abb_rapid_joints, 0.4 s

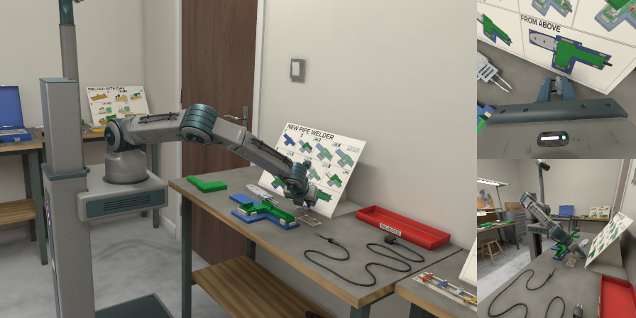R joints 77 73 51 79 -2 36 92, 604 -363 31, 62 39 -68, 54 -84 0, 20. Torso joints 514. Base. Camera -381 -1398 575, 53 80 -26, 84 -54 4
MoveAbsJ [76.7,72.8,51.4,79.0,-2.2,36.4,92.5], vmax, fine, tool0;
g_MoveTo 20.0;
Set_torso [514.0];
Set_base [0.0,0.0,0.0];

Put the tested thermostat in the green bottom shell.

MoveAbsJ [77.2,72.1,51.9,79.6,-2.5,36.6,93.2], vmax, fine, tool0;
g_MoveTo 0.0;
